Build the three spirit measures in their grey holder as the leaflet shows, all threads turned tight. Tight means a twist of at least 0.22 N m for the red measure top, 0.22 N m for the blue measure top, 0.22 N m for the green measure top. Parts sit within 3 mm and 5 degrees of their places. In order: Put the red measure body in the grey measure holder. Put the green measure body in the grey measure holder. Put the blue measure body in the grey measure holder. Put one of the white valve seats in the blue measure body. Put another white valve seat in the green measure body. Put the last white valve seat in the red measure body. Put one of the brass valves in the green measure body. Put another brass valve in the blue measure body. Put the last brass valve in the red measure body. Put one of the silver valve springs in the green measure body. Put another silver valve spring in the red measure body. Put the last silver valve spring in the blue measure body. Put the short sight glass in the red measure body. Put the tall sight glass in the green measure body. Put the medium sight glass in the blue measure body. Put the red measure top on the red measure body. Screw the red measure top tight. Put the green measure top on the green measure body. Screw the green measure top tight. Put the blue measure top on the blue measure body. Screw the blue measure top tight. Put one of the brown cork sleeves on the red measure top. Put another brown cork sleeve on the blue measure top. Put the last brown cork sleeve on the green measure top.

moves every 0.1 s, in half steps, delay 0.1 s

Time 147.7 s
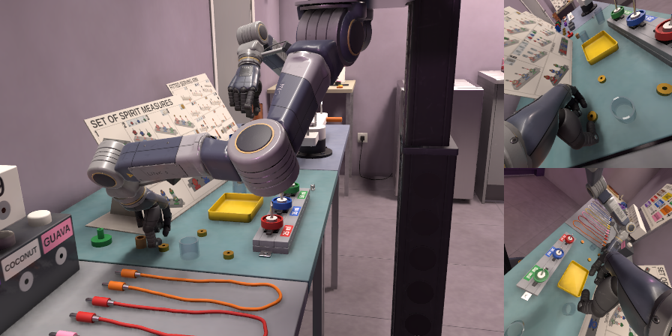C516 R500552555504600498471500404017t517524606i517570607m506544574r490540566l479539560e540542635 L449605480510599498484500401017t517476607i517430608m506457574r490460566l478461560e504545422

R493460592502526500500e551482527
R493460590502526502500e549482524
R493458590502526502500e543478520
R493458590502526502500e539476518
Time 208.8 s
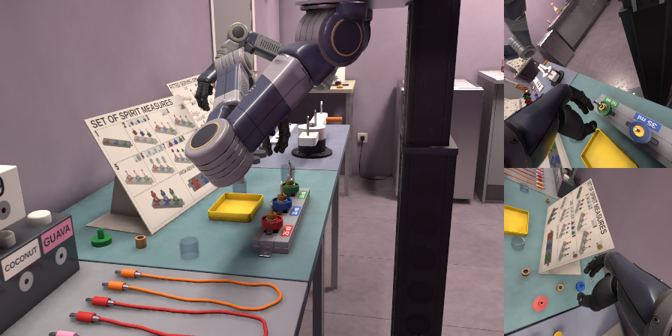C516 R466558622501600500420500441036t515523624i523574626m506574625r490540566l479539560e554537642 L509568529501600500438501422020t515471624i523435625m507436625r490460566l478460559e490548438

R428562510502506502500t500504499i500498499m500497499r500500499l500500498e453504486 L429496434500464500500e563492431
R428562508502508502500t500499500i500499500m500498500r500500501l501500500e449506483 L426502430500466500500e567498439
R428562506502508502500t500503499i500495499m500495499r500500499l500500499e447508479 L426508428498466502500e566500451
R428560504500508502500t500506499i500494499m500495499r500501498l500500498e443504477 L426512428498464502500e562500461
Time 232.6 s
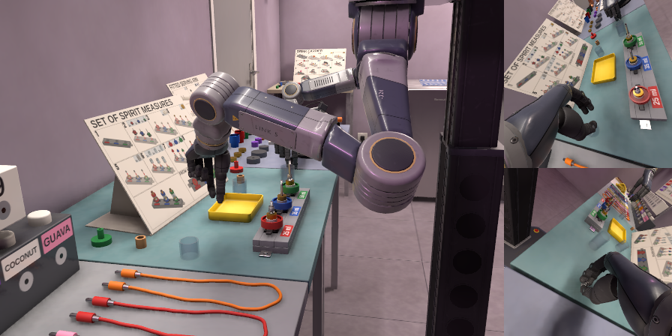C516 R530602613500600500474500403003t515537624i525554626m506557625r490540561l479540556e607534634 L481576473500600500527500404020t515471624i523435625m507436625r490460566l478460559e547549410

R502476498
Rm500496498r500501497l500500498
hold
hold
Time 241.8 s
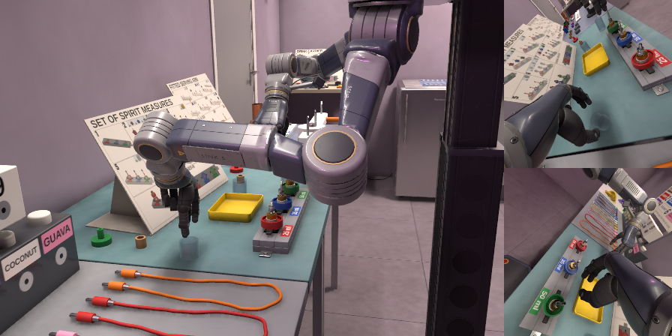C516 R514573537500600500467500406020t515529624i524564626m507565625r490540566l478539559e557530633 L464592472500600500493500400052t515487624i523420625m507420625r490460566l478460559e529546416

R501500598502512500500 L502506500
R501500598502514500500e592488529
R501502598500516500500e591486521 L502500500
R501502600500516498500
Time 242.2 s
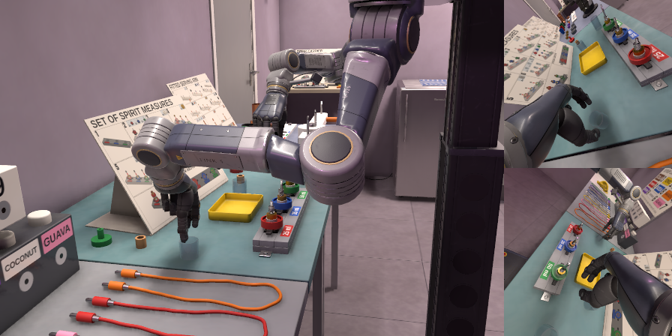C516 R514572559499600500457500410020t515529624i524564626m507565625r490540566l478539559e579528640 L464594471500600500492500400052t515487624i523420625m507420625r490460566l478460559e529547416

R501500600502518498500
R501498600502520500500
R503498598502520500500
R503500596500522500500e558490495
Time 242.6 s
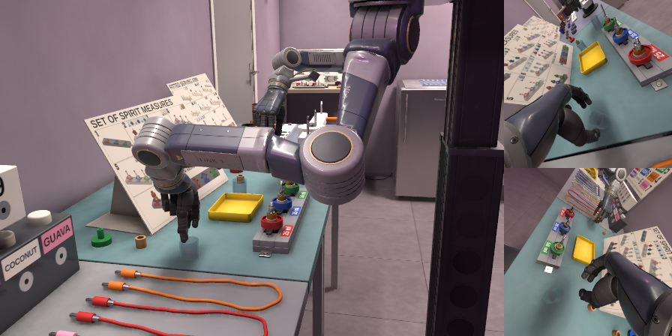C516 R514573581500600500444500417020t515529624i524564626m507565625r490540566l478539559e597528640 L464594472500600500492500400052t515487624i523420625m507420625r490460566l478460559e529547416

R502502588500520500500
R504506576502518500500
R503512556502514500500
R502516536500510500500
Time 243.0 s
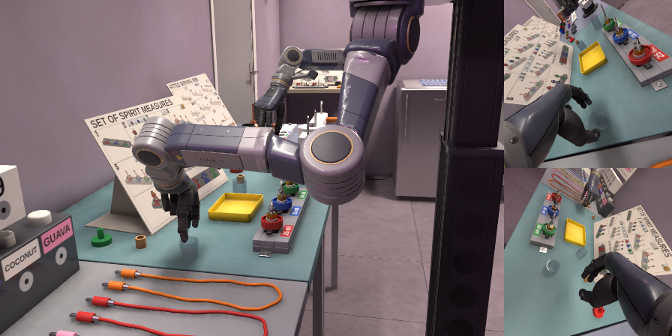C516 R515574600500600500433500426020t515529624i524564626m507565625r490540566l478539559e606527638 L464594472500600500492500400052t515487624i523420625m507420625r490460566l478460559e529547416

R501514518
R502506506
hold
hold
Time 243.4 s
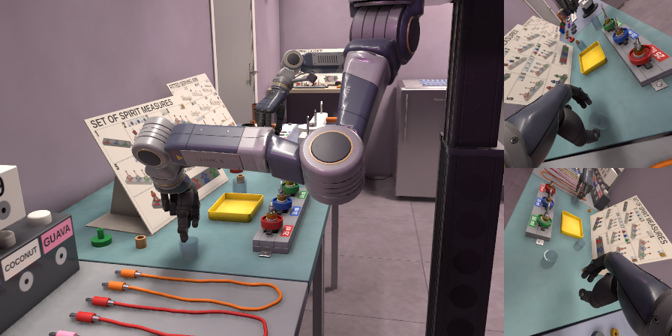C516 R515576604500600500431500428020t515529624i524564626m507565625r490540566l478539559e607529637 L464594472500600500492500400052t515487624i523420625m507420625r490460566l478460559e529547416

hold
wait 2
R500500498
hold
hold
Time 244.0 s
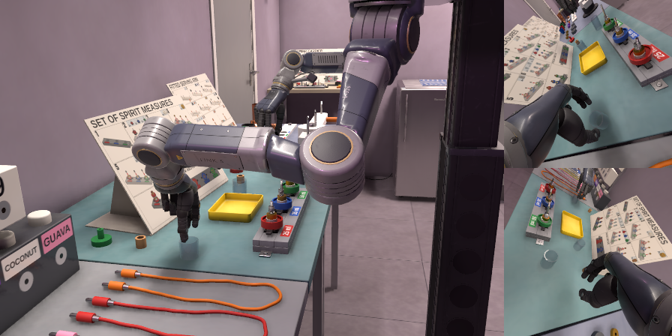C516 R514576603500600500431500428020t515529624i524564626m507565625r490540566l478539559e606529637 L464594472500600500492500400052t515487624i523420625m507420625r490460566l478460559e529547416

hold
L502506500
L502514498502500500500
L502520498e500502502
L502524498
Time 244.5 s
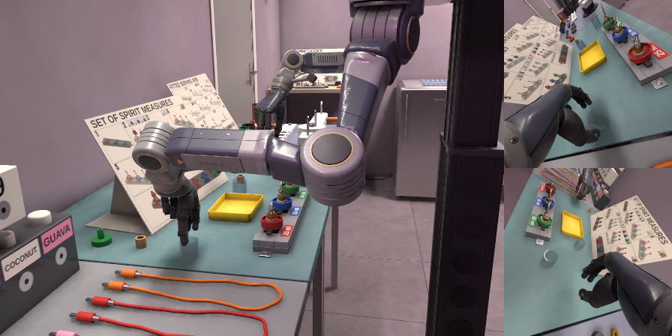C516 R514576603500600500431500428020t515529624i524564626m507565625r490540566l478539559e606529637 L464596472500600501492501400052t515487624i523420625m507420625r490460566l478460559e529548416

L502524498
L502520500
L502514500
L502508500
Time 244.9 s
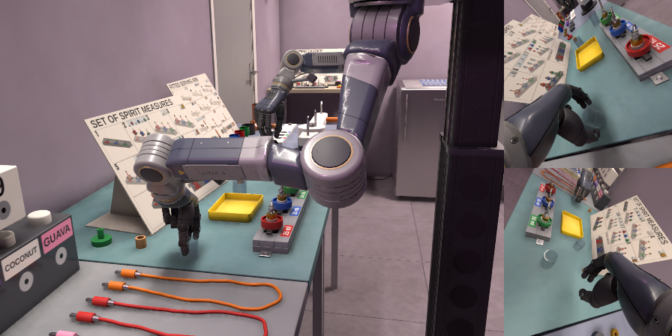C516 R514576603500600500431500428020t515529624i524564626m507565625r490540566l478539559e606529637 L464601471500600501492501400052t515487624i523420625m507420625r490460566l478460559e530549417

L502504500
hold
hold
Lt500495500i500504500m500504500
Lt500494500i500505500m500505500
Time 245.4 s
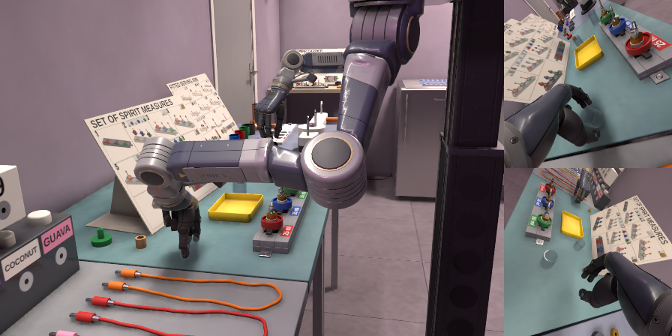C516 R514576603500600500431500428020t515529624i524564626m507565625r490540566l478539559e606529637 L464602471500600501492501400052t515487624i523420625m507420625r490460566l478460559e530549418

hold
Lt500496500i500504500m500505500
Lt500496500i500504500m500505500
Li500504500m500505500
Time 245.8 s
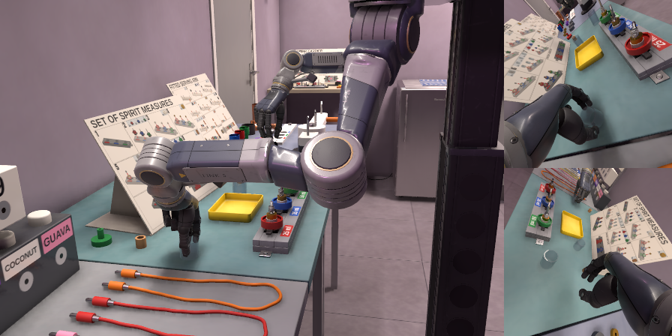C516 R514576603500600500431500428020t515529624i524564626m507565625r490540566l478539559e606529637 L464602471500600501492501400040t515481624i523425625m507426625r490460566l478460559e530549418

Lt500496500i500504500m500505500
Lt500501500i500504500m499500500
Li500501500m500499500
Lt500494499m500503499
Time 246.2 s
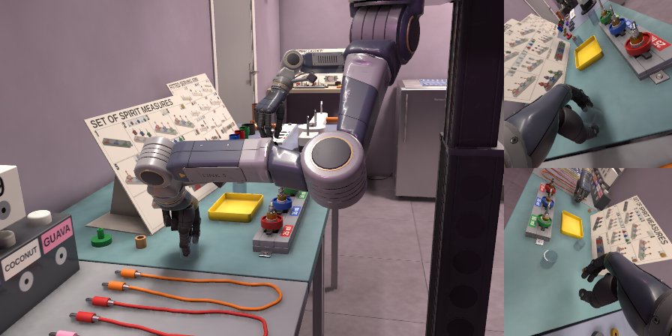C516 R514576603500600500431500428020t515529624i524564626m507565625r490540566l478539559e606529637 L464602471500600501492501400037t515481624i523429625m506428625r490460566l478460559e530549418

Lt501488498i500502499m500506498r500500497l501500498
Lt501490499m500505499
L502498500t501494499m500504499l501500497
L502492500t500493499i500503500r500500497
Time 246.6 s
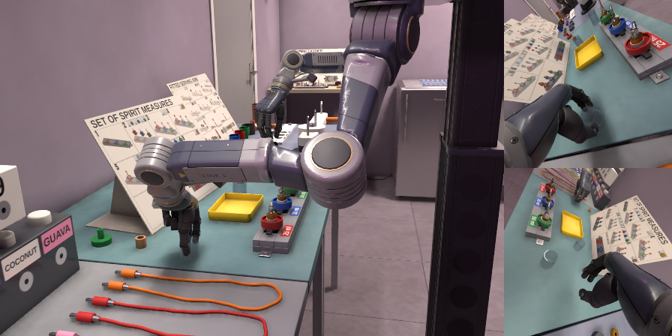C516 R514576603500600500431500428020t515529624i524564626m507565625r490540566l478539559e606529637 L464602471500600501492501400034t515478624i524428625m507429625r490460563l479460557e530549418

L502486500t500491498i499504499m500505498l501500498
L502478498r500500497l500500498
L502474500t500490498i499505499m499506498r500500497l500500498
L502474500t500489498l500500498
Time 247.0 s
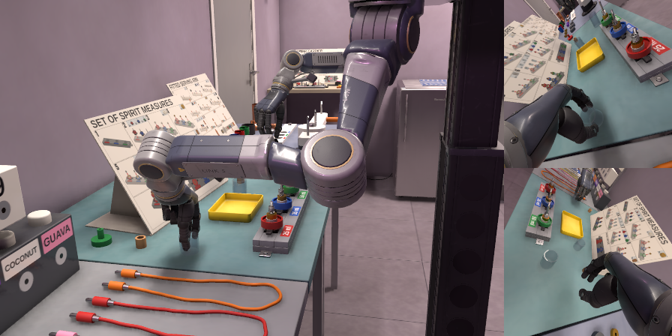C516 R514576603500600500431500428020t515529624i524564626m507565625r490540566l478539559e606529637 L464598471500600500492500400034t515478624i523429625m507430625r490460561l479460555e530549417

L502476500r500499497l500499498
Lm500506499l500499498
L502496500
L502498500r500499499l500499499
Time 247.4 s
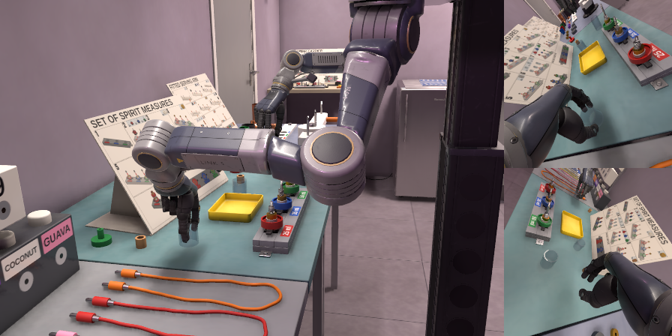C516 R514576603500600500431500428020t515529624i524564626m507565625r490540566l478539559e606529637 L464595471500600500492500400033t515478624i523429625m506430625r490460558l478459552e529547416

hold
L504496500500502500500
L516488503500508500500r500499499l500499499
L530476506498514500500e501488490
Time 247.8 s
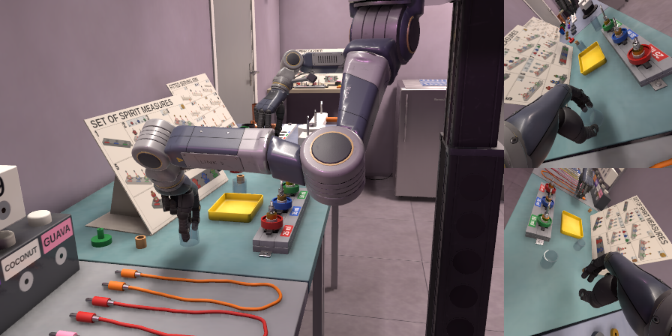C516 R514576603500600500431500428020t515529624i524564626m507565625r490540566l478539559e606529637 L465594472500600500491500400033t515478624i523429625m506430625r490459557l478459552e529547416

L549468512498520500500e507488486
L565462517500524500500r499499499e513494487
L577456522500524500500e521498487
L585454526500520498500t500487497i500506499m500507497e525498487
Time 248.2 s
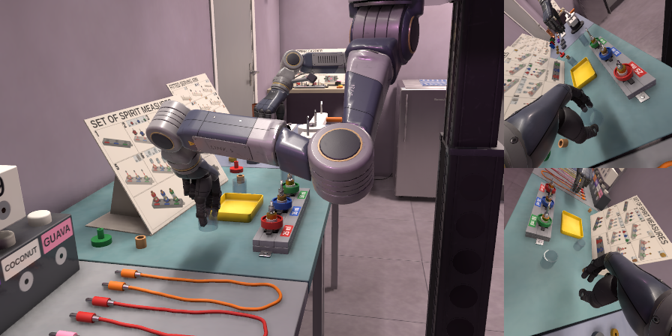C516 R514576603500600500431500428020t515529624i524564626m507565625r490540566l478539559e606529637 L477587475499600500475500403033t515478624i523429625m506430625r490458556l478458551e531546413

L592458529500516498500t500486497m500508498r500499500e529502488
L592464529500512498500i500507499e532506492
L586470528500510498500i499506499e528508495
L573478524502510498500e522508497
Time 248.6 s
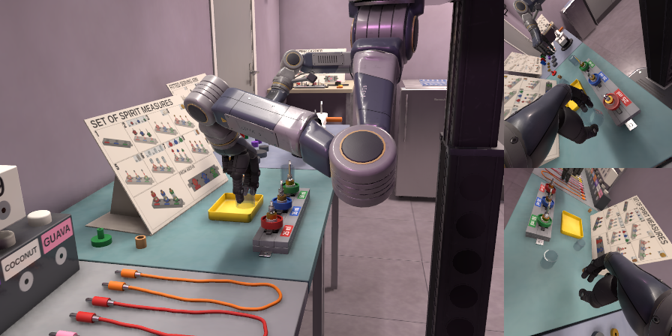C516 R514576603500600500431500428020t515529624i524564626m507565625r490540566l478539559e606528637 L496578481500600499464499407033t515478624i524429625m506430625r490457556l478458551e538546411

L557492519502508498500
L541504514500506500500
R502498498 L522522507500504500500
L510536501
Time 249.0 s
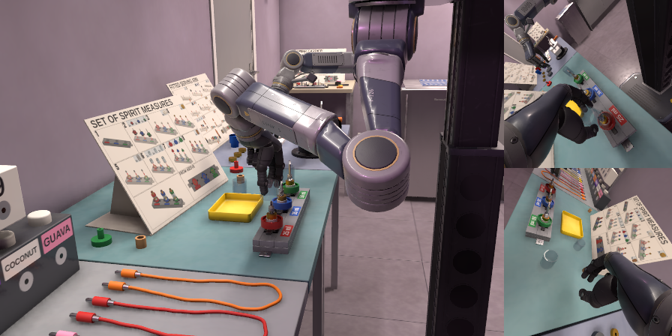C516 R514576603500600500431500428020t515529624i524564626m507565625r490540566l478539559e606529637 L508578485500600499458499409033t515478624i523429625m506430626r490457556l478458551e544549411

L504538500
L502534498
L500524498
L500514498
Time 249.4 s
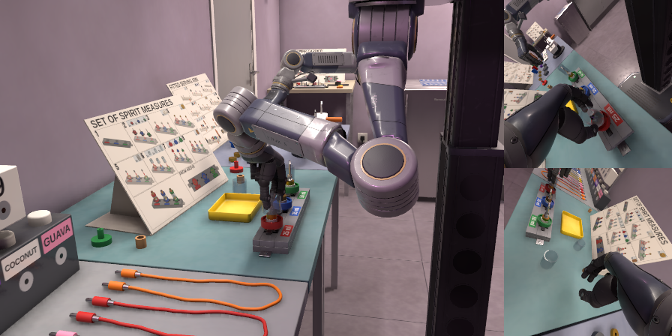C516 R514576603500600500431500428020t515529624i524564626m507565625r490540566l478539559e606529637 L508585485500600500458500409033t515478624i523429625m506430626r490457556l478458551e547551412

L502508500
L502504500
hold
hold
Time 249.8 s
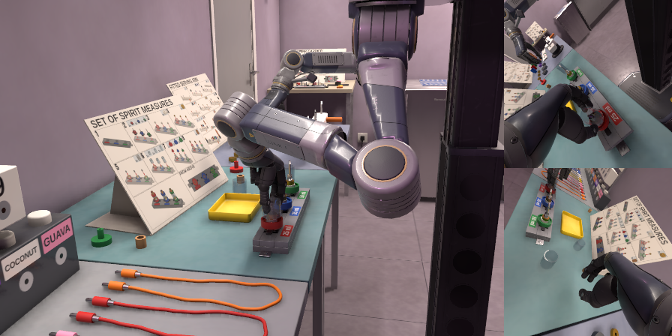C516 R514576603500600500431500428020t515529624i524564626m507565625r490540566l478539559e606529637 L508587485500600500458500409033t515478624i523429625m506430626r490457556l478458551e548552413

L502500500
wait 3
L502500498500500502500
L502502498502500506500
L504504498
L504504498
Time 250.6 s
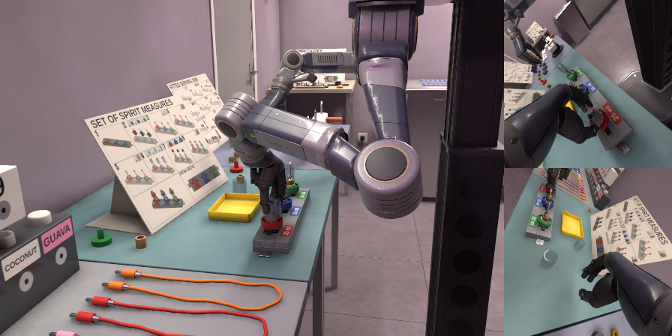C516 R514576603500600500431500428020t515529624i524564626m507565625r490540566l478539559e606529637 L508588485498600501458500409033t515478624i523429625m506430626r490457556l478458551e550552413

L502504498
L500504498
L502504500
L502504500
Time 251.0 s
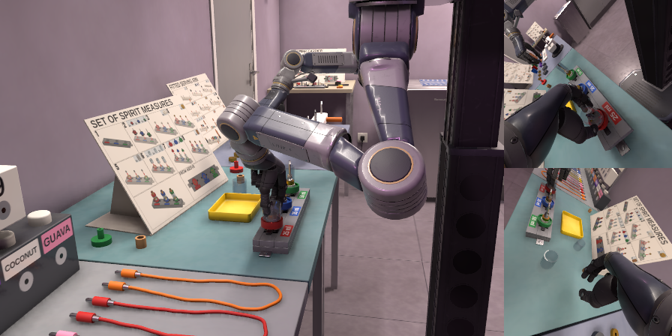C516 R514576603500600500431500428020t515529624i524564626m507565625r490540566l478539559e606529637 L508588485498600501458500409033t515478624i523429625m506430626r490457556l478458551e550552413

L502504498
L502504498
hold
L502502500
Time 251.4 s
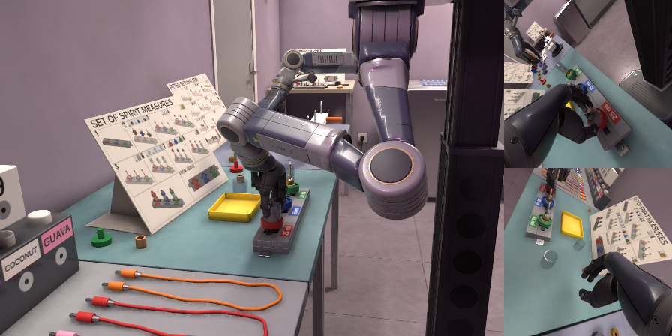C516 R514576603500600500431500428020t515529624i524564626m507565625r490540566l478539559e606529637 L508590485498600501458500409033t515478624i523429625m506430626r490457556l478458551e551553413

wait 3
Lt500493499i500503500m500504499
Lt500501500i500501500m500501500
Lt500502500i500499500m500499500
Lt500502500i500497500m500497500
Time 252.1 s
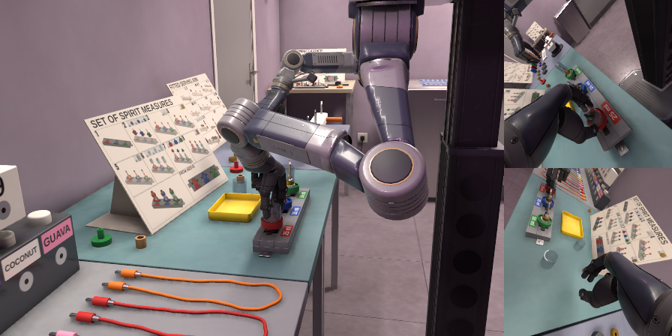C516 R514576603500600500431500428020t515529624i524564626m507565625r490540566l478539559e606529637 L508590485498600501458500409034t515479624i524429625m506430626r490457556l478458551e551553413

Lt500503500i500495500m500495500
Lt500504500i500495500m500493500r500501502l500501501
Lt500503500i500497500m500495500r500503504l501502505
Lr500501505l500502503
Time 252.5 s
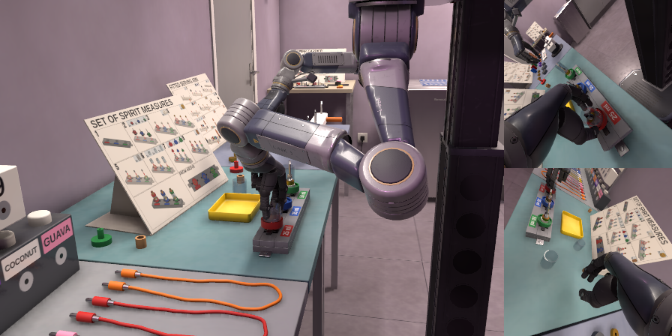C516 R514576603500600500431500428020t515529624i524564626m507565625r490540566l478539559e606529637 L508590485498600501458500409042t515482624i524425625m506425626r490457556l478458551e551553413

Lr500501503l501502505
Li500499500r500501506l500500503
Lm500501499r500501505
Ll500500502
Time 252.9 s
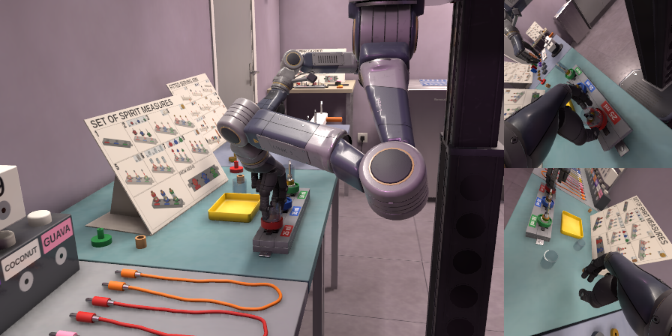C516 R514576603500600500431500428020t515529624i524564626m507565625r490540566l478539559e606529637 L508590485498600501458500409046t515484624i524423625m506422626r490459561l478460556e551553413

Lr500500502
hold
Ll501500501
R504498494500498500500t500492500i499508500m500508500 L502492498
R507500482500490500500t500484500i499516500m500516500 L502474498l501500501
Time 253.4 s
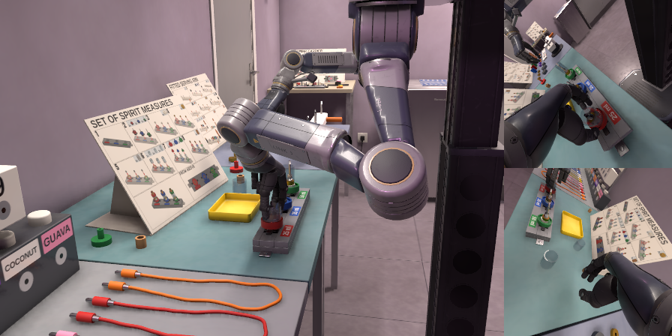C516 R514576603500600500431500428020t515529624i524564626m507565625r490540566l478539559e606529637 L508590485498600501458500409046t515484624i524423625m506423625r490460566l478460558e551553413

R512504465500482500500 L502462500
R519510449500476500500e486500503 L500460498500498500500l500501501
R525516435500472500500 L494462496502492500500
R528522422500474500500 L486468491500482500500
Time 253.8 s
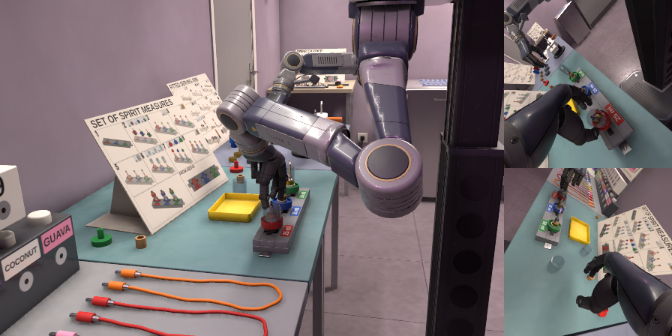C516 R518578594500600500442500418051t515514625i523580626m507580625r490540566l478539559e604529638 L508582485497600501460500408046t515484624i524423625m506423625r490460566l479461559e548551412

R526522427500476500500 L473474485500472500500e500490492
R523520441500476500500 L461478482500468500500e500490492
R518522457500478500500 L451482476500468498500e494492494
R511526475500482500500 L440484471500468498500e486490495
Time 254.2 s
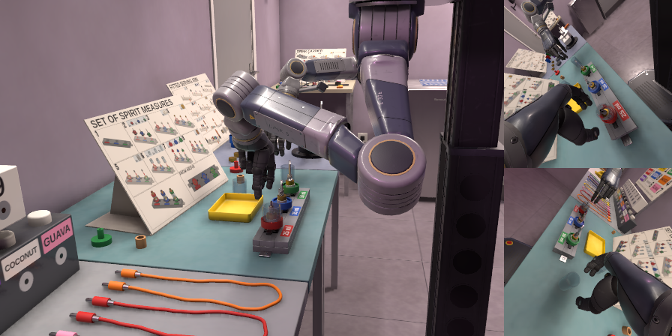C516 R522582581500600500457500410052t515513624i523580626m507580625r490540566l478539559e601532637 L502577482498600501477500403046t515484624i524423625m506423625r490460566l478461560e548549410

R505522488500488498500 L438486471500468500500e486490497
R502512496 L445490475500468500500
R502506500500498500500 L453494476500468500500
L461498480500468500500
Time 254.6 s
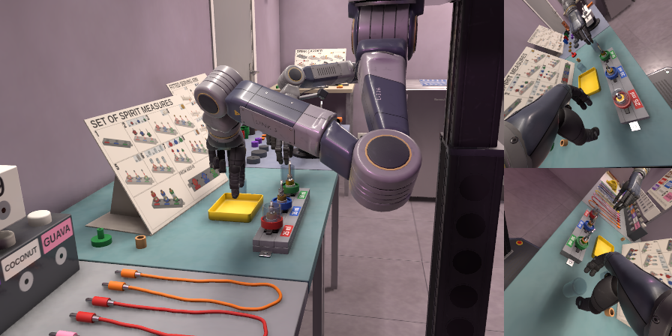C516 R523587578501600501466501406052t515513624i523580626m507580625r490540566l478539559e598534637 L488574477499600500501500400046t515484624i524423625m506423625r490460566l478461560e546547410

R504500500 L471506485500472500500
L484514491500476500500
L492514494500482500500
hold
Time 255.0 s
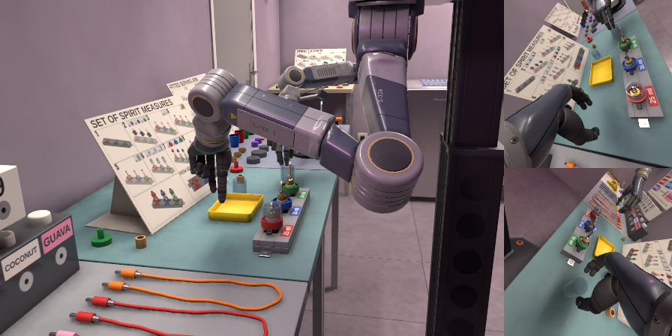C516 R523587578500600501466501406052t515513624i523580626m507580625r490540566l478539559e598534637 L481575473500600500523500403046t515484624i524423625m506423625r490460566l478461560e547549410

hold
hold
R502506498498500502500
R502514498
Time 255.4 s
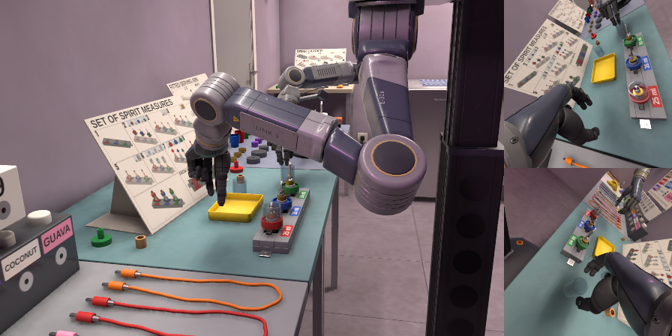C516 R523587578500600500466501406052t515513624i523580626m507580625r490540566l478539559e598534636 L481576473500600500527500404046t515484624i524423625m506423625r490460566l478461560e548550411

R502524498
R502532498
R502530500
R502524500
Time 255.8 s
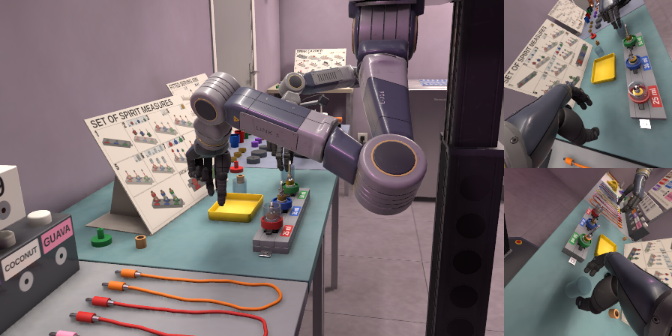C516 R523592577500600500466500406052t515513624i523580626m507580625r490540566l478539559e599537635 L481576473500600500526500404046t515484624i524423625m506423625r490460566l478461560e548550411

R502520500
R502520500
R502514500
R502508500
